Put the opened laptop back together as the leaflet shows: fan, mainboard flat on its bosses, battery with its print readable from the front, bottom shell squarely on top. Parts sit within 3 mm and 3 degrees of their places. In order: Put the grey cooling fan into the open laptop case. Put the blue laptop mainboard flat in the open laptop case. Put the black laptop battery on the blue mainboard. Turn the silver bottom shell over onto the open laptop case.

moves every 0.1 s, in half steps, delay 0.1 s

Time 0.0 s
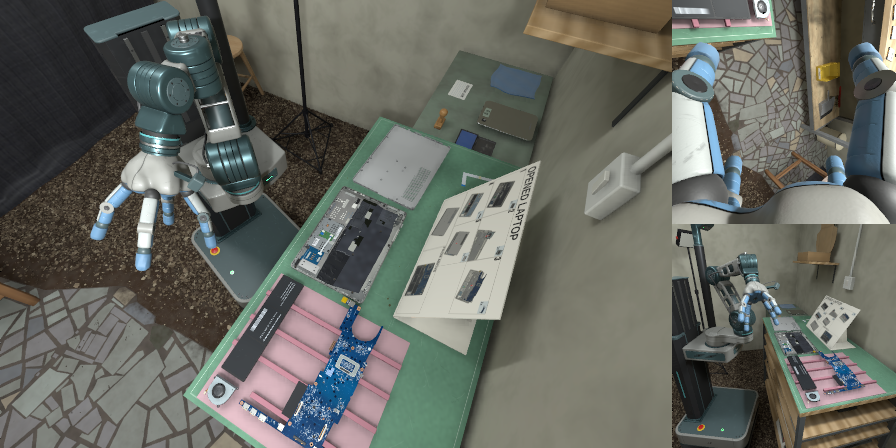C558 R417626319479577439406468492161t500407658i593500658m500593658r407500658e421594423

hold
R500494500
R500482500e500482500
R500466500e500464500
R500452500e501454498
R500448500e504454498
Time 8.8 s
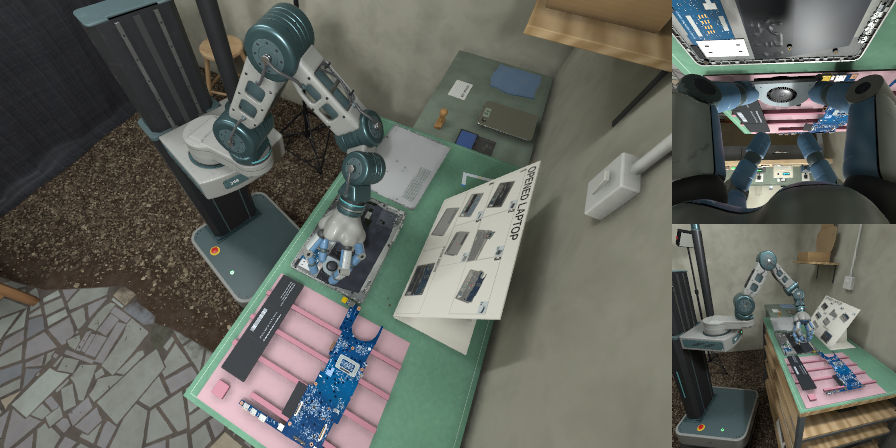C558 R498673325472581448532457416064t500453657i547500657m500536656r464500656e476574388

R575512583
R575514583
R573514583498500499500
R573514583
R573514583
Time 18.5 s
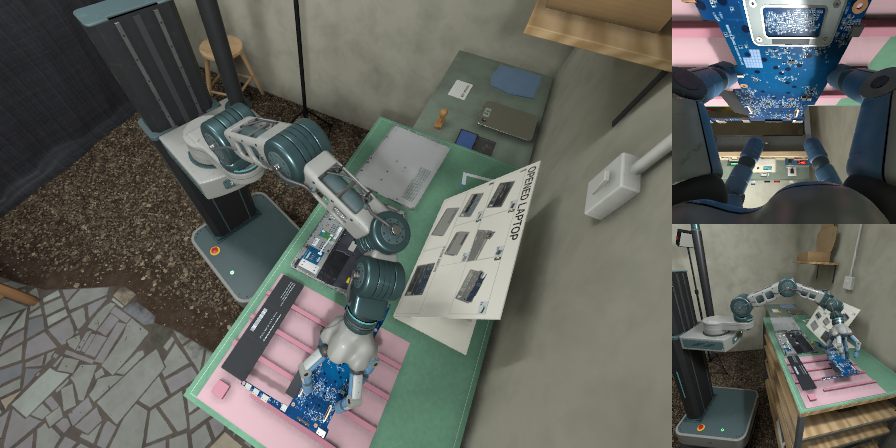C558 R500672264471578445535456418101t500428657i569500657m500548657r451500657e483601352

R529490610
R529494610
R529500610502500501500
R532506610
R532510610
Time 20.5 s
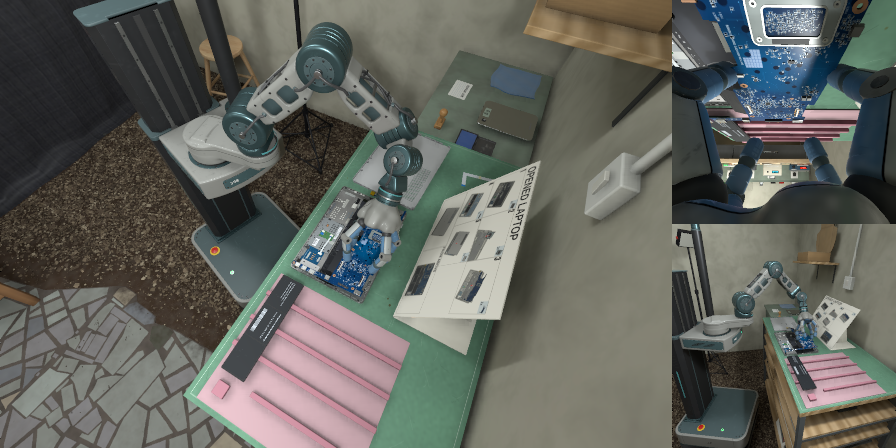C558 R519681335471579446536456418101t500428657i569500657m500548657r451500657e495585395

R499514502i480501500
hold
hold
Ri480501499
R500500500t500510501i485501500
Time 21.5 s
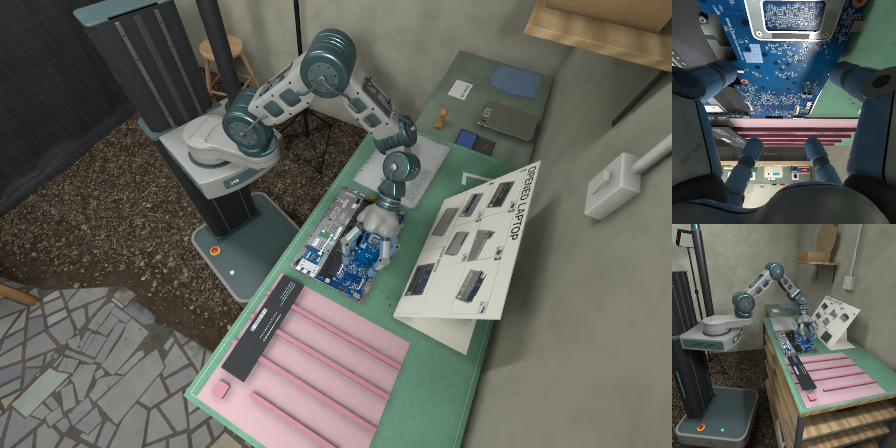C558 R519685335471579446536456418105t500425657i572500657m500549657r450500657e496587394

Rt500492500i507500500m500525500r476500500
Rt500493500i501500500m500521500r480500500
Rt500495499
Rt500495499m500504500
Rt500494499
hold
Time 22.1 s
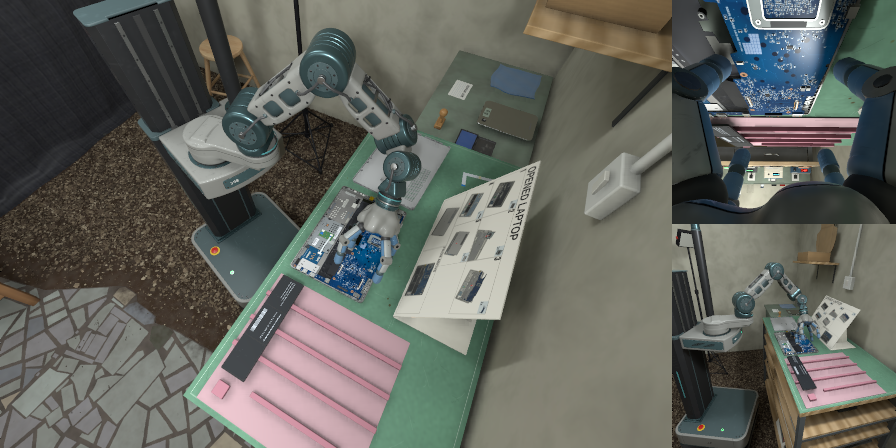C558 R519684335471579446536457417137t500419658i576500657m500575657r425500657e496587394

hold
hold
hold
Rt500495498
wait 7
Rt500497500
Rt500498500
hold
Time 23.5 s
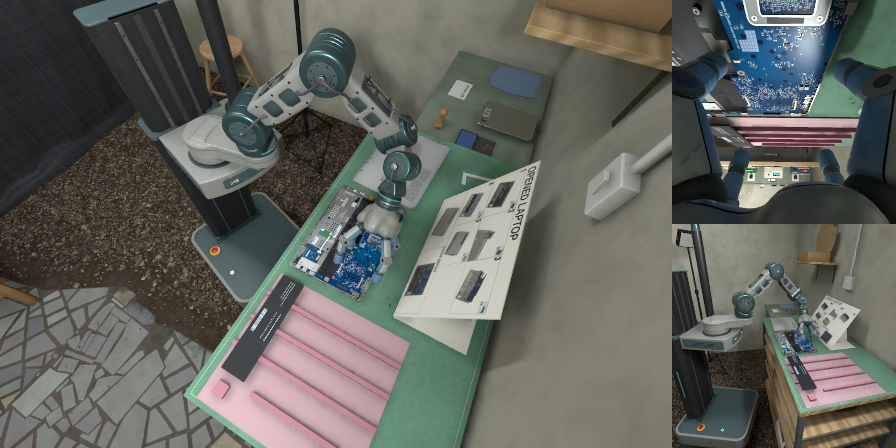C558 R519684335471579446536457417140t500416657i576500657m500575657r425500657e496587394

hold
hold
Rt500499500
hold
hold
Rt500499500
hold
Rt500500499
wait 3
Rt500500501
R501500498
R502482501t500501501
R503464502
R504454508t500503500
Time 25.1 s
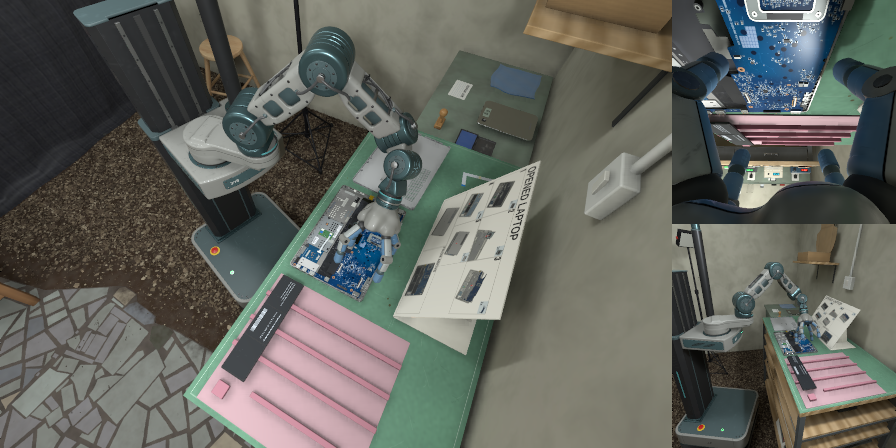C558 R519683335471579446536457417139t500417657i576500657m500575657r425500657e495586394

R506458509t500506500
R504476505t500506500
R500492503
hold
hold
R483496487504500498500t500506500i493500500m500493500r506500500
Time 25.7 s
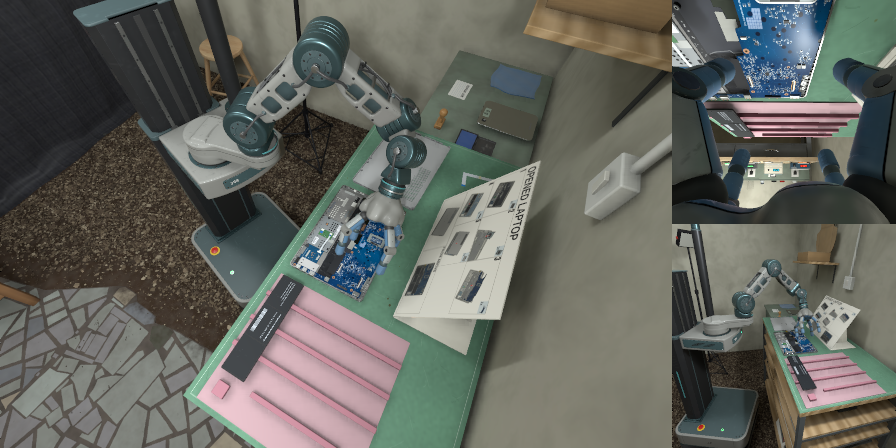C558 R520675336471579446536457417133t500424658i576500657m500575657r425500657e493583397

R462490474509500494500t500512500i487500500m500488500r512500500
R437484457517500491500t500512500
R425482450521500489500t500503500i495500500m500494500r505500500
R417480444524500488500t500503500i497500500m500497500r503500500
R414482442524502488500t500504500i494500500m500494500r506500500
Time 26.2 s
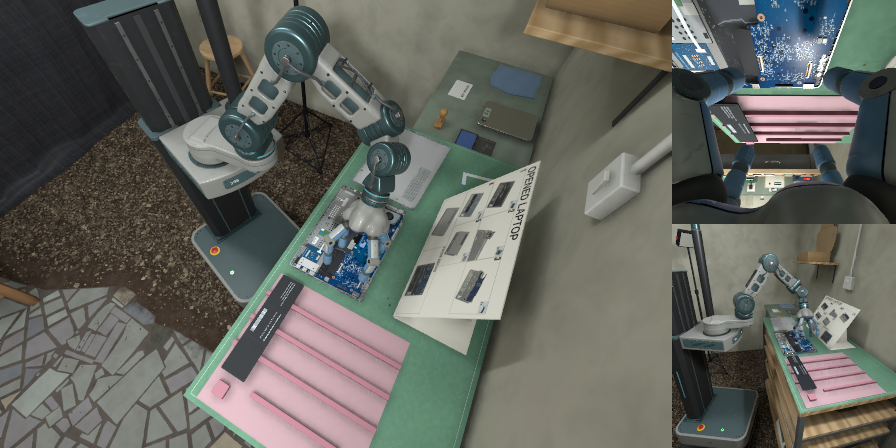C558 R509672329476585454534463413111t500435658i565500657m500565657r435500657e480575389

R412486440524502488500t500502500i498500500m500499500r502500500
R412492440524500488500t500504500i493500500m500493500r507500500
R412498440525500487500t500499500i501500500m500502500r498500500
R412504440524502485500r498500500
R412512440523502487500i503500500
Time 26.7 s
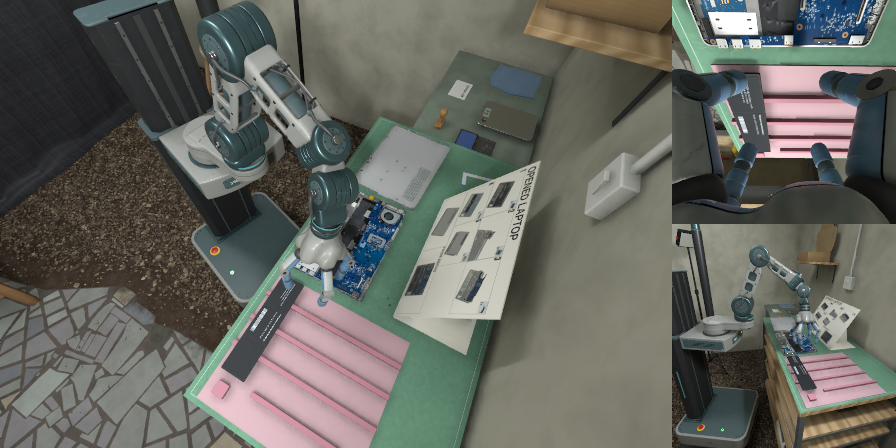C558 R486670314486596474531479407103t500438658i560500657m500560657r440500657e457569376

R414518442524500488500
R416522441524500488500
R420526444523502487500
R437540457516502489500
R456552472510500493500
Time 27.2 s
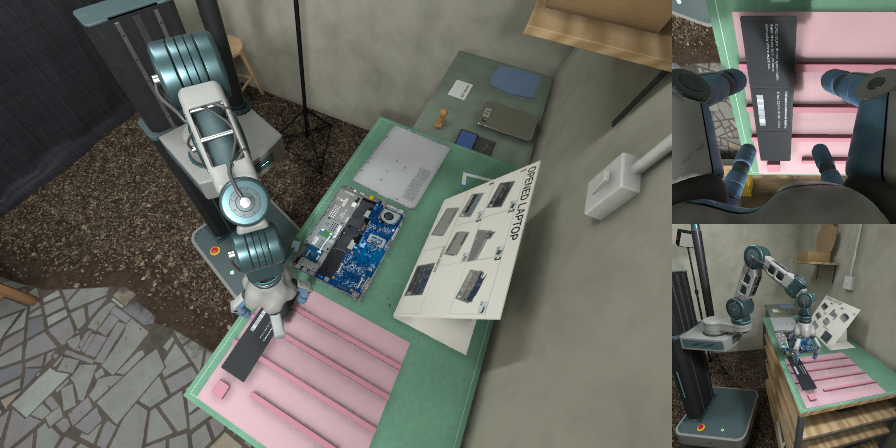C558 R466674301495600493529495404108t500437658i563500657m500563657r437500657e443571358

R480552487505500496500
R494544495
R499524502
hold
R500500500
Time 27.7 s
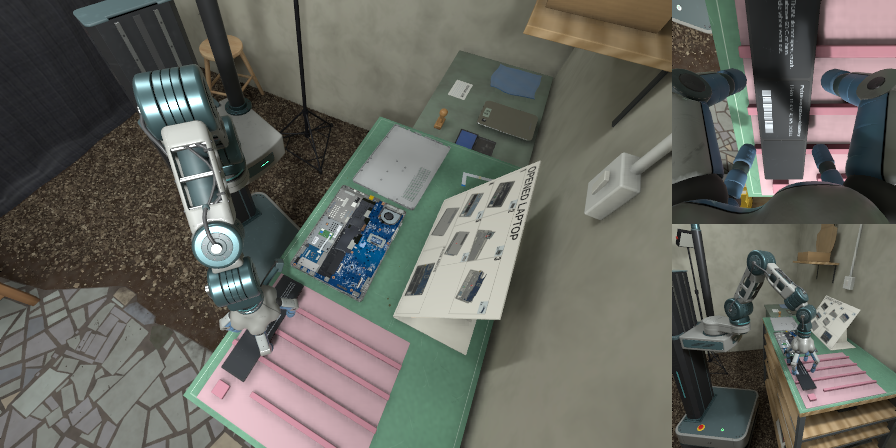C558 R458687296500600501528501404108t500437658i563500657m500563657r437500657e440576348

hold
R501502498
R500510500
R498522499
R498526499
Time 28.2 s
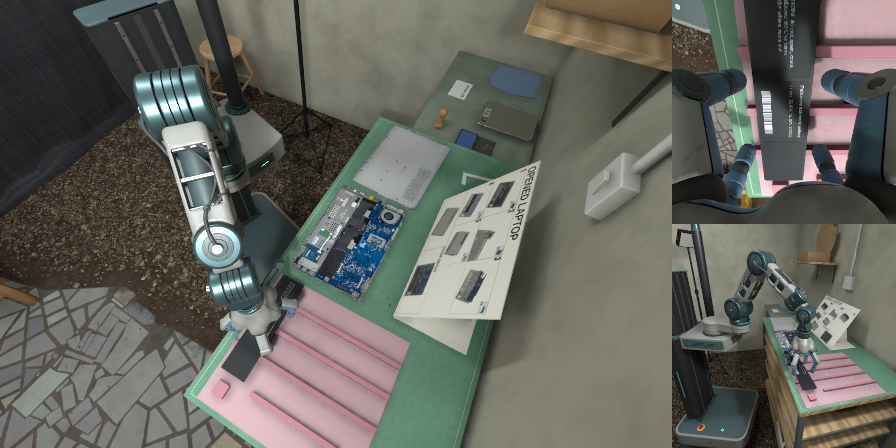C558 R458687296500600500528500404108t500437658i563500657m500563657r437500657e440576348

R500524497
R500514500
hold
hold
Rt500506500i494500500m500494500r506500500
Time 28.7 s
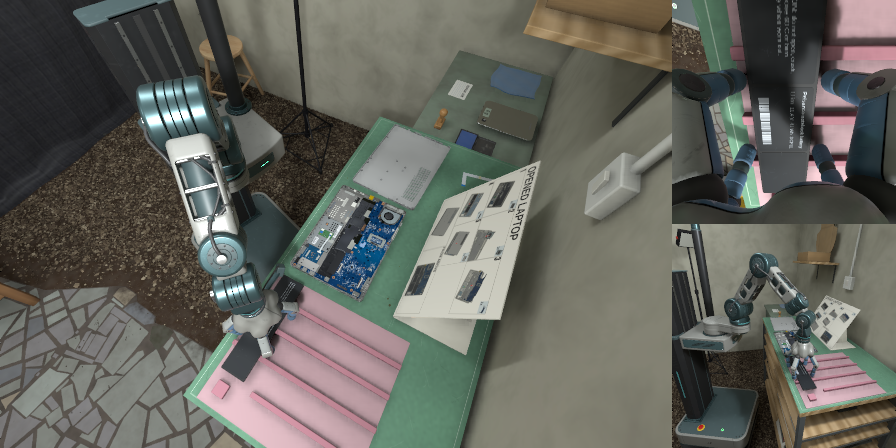C558 R458692295500600500528500404108t500437658i563500657m500563657r437500657e441578345

Rt500512500i488500500m500488500r512500500
Rt500512500i488500500m500488500r512500500
Rt500499500i489500500m500488500r512500500
Rt500502499i495500499m500495499r504500499
Rt500507499i489500499m500489499r510500499
Rt500513498i484500497m500485497r516500497
Rm500484498
hold
Rt500510499
hold
R500494500
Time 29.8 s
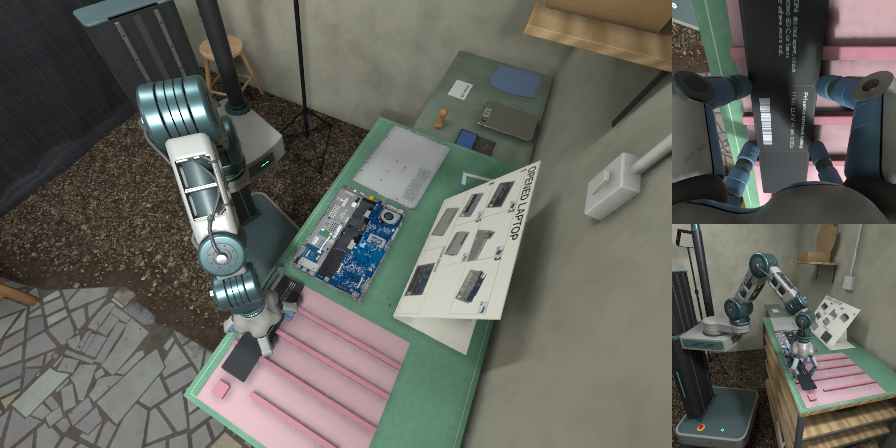C558 R458692295500600500528500404092t500444657i555500657m500556657r445500657e441578345

R500474500
R504452505
R515442529
R530444556500498500500
R545458580
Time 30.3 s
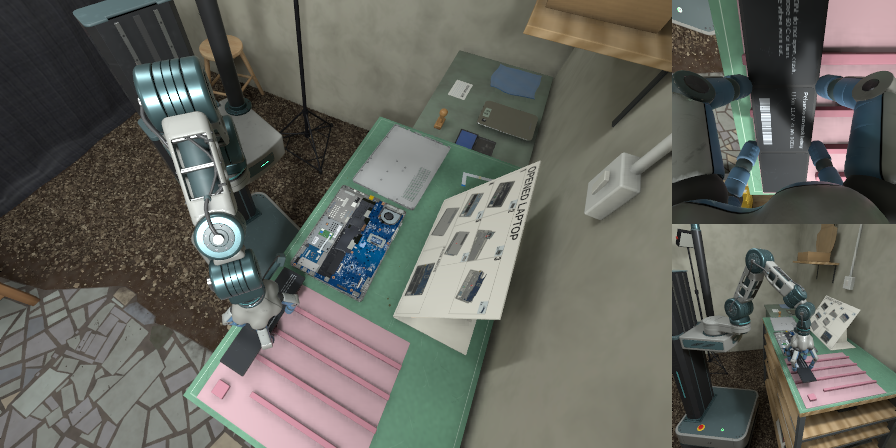C558 R460683299500600500528500404092t500444657i555500657m500556657r445500657e440574351

R551476594
R553486598
R555490600
R555494600e511486561
R555500600
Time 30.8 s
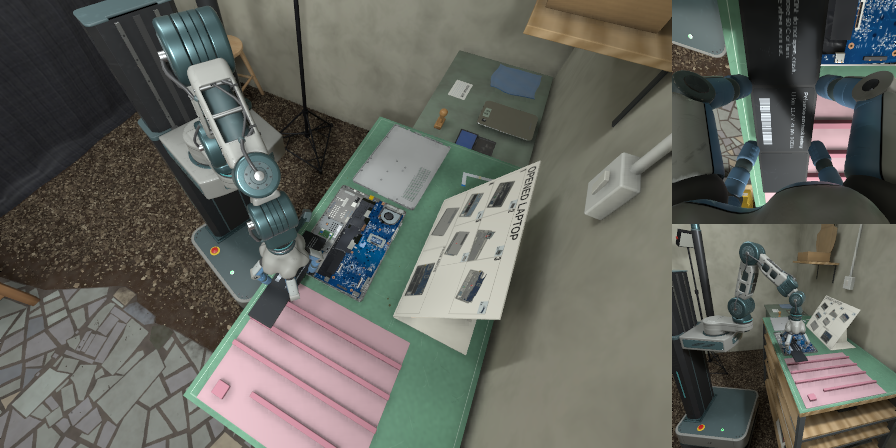C558 R472677322500600499528499404092t500444657i555500657m500556657r445500657e444567371

R552506600
R552510600
R553514598
R552518597
R551522594
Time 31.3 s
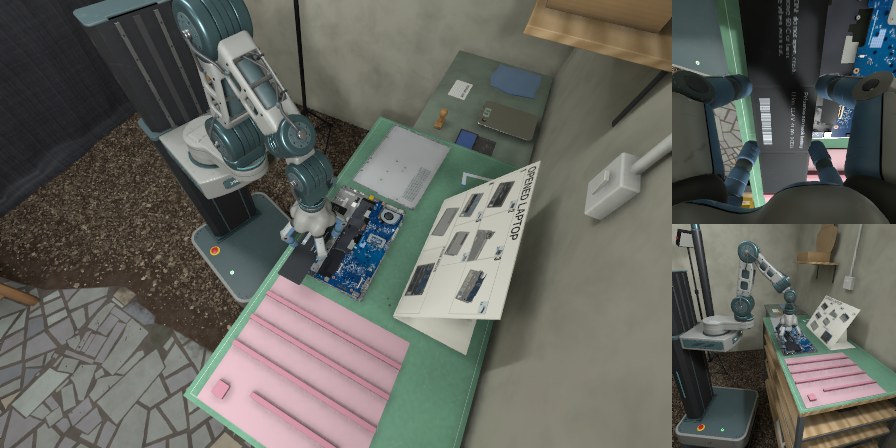C558 R487680348500600499528499404092t500444657i555500657m500556657r445500657e449565385

R548522589
R538516572
R527510551
R513506525
hold
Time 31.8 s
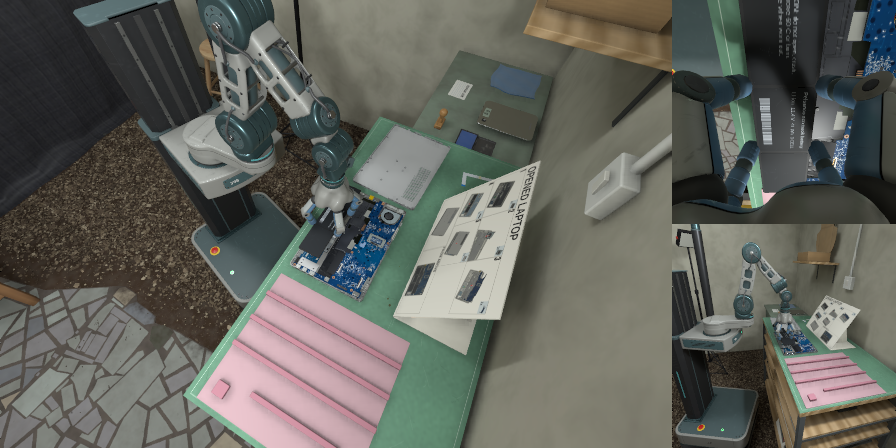C558 R498685370500600500529500404092t500444657i555500657m500556657r445500657e457565394

R500498500500498500500
hold
R500500500
R501514498
R500528500
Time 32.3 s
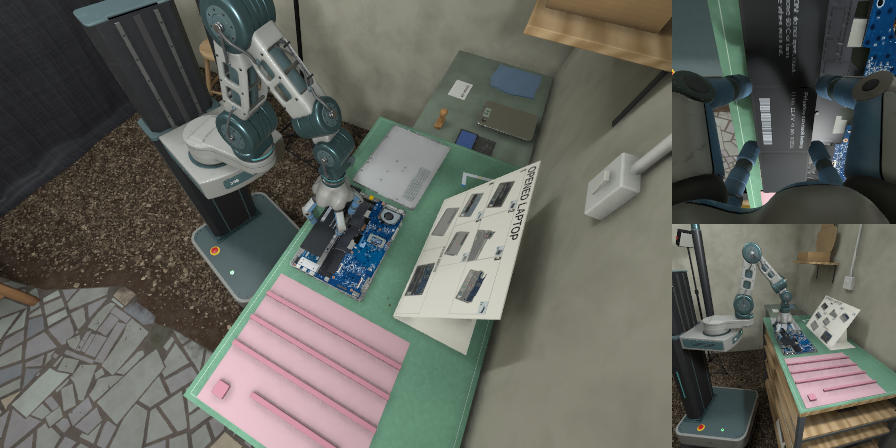C558 R499685370500600499529499404092t500444657i555500657m500556657r445500657e458566394

R500532500
R500524500i485499498r515499498
R500512500i485499498r515499498
Ri485499498r515499498
Ri485499498r515499498
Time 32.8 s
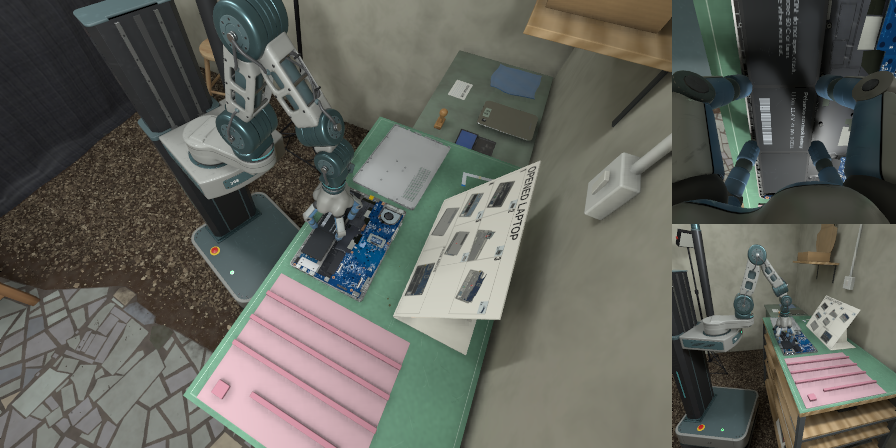C558 R499692370500600500529500404092t500444657i555500657m500556657r445500657e463567391

Ri485499498r515499498
R498500499t500507500i488499499m500488499r511499499
Rt500502500i496500500m500496500r504500500
Rt500499500i501500500m500501500r499500500
Rt500497500i503500500m500503500r497500500
Rt500496500i504500500m500504500r496500500
Rt500497500r497500500
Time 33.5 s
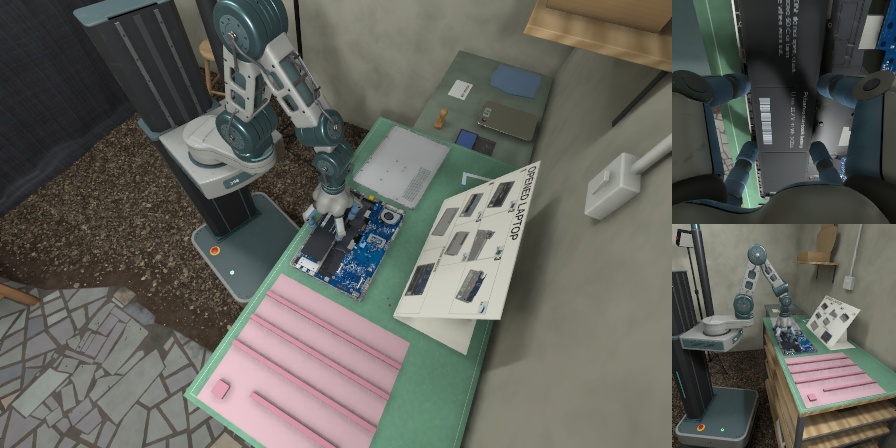C558 R499692370500600500529500404098t500442657i558500658m500558657r442500657e463567391

hold
hold
R500498500
R500484500
R500468500
R499454502
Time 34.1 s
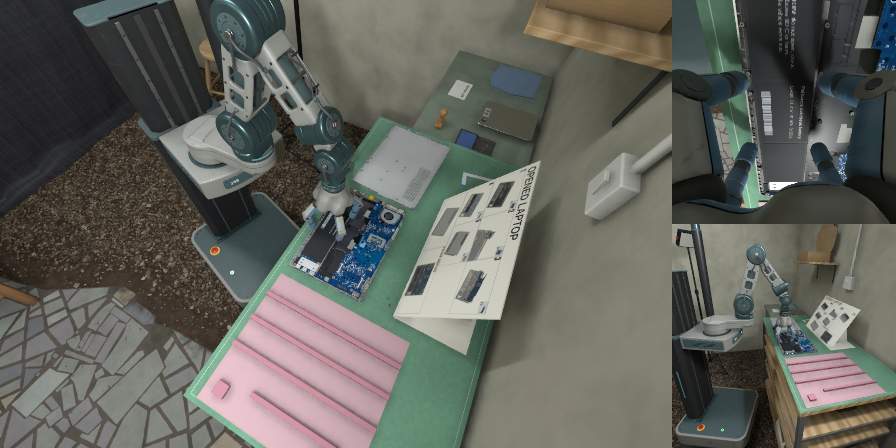C558 R499689370500600499529500404102t500440657i560500658m500560658r440500657e462567391

R500446500
R500450500
R500462500
R500480500
hold
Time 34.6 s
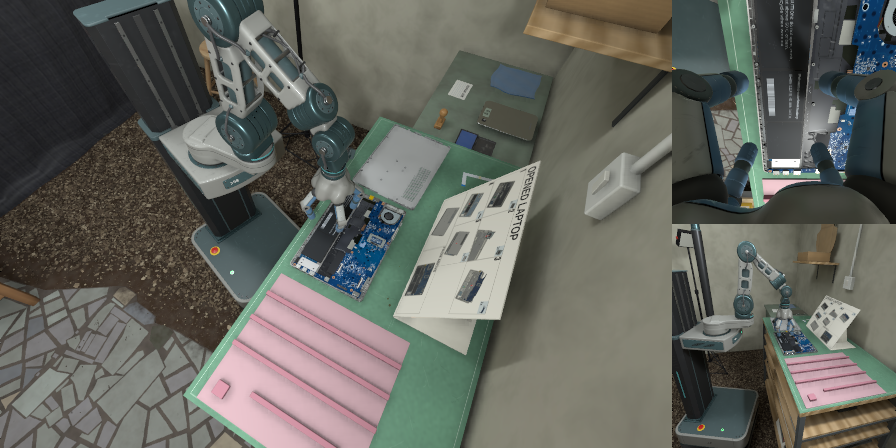C558 R499677370500600499529499404102t500439657i560500658m500560658r440500657e452565397

hold
hold
B497500500
B487500501
B474500502
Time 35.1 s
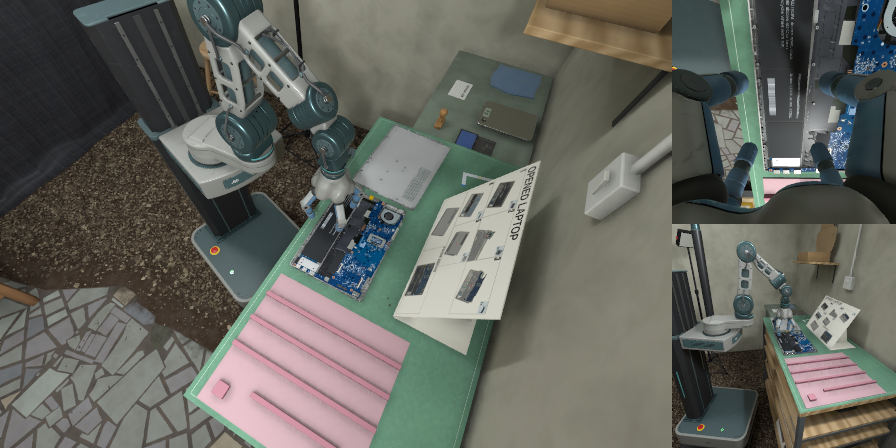C558 R498678370500600500529500404102t500439657i560500658m500560658r440500657e452564398

B461500502
B451500503
B445500504
B441500504
R500500500 B440500504
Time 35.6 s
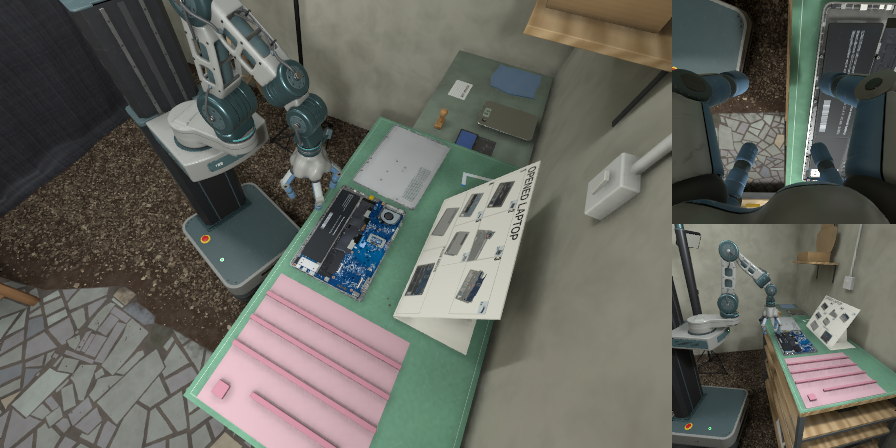C558 R482677390500600500530500405102t500439657i560500658m500560658r440500657e437564414

B444500504
B451500504
B460500502
B472500501
B485500501
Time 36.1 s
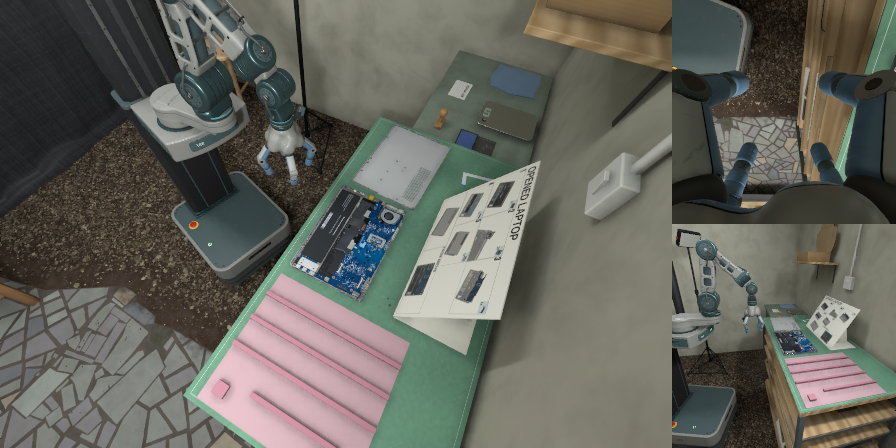C558 R464677411500600499531499405102t500439657i560500658m500560658r440500657e418564436

hold
hold
hold
hold
R512498507500492500500t500507500i493500500m500493500r507500500
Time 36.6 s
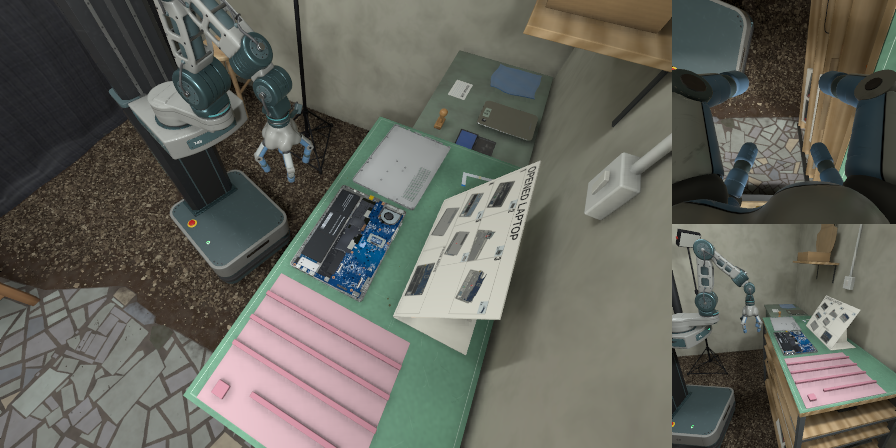C558 R462677412500600499532500405102t500439657i560500658m500560658r440500657e415564439

R530498514500482500500t500512500i488500500m500488500r512500500
R547496522500474500500t500512500m500488500r512500500
R557494528500468500500t500512500i488500500m500488500r512500500
R562494532500464500500t500512500i488500500m500488500r512500500
R563494533500462500500t500512500i488500500m500488500r512500500
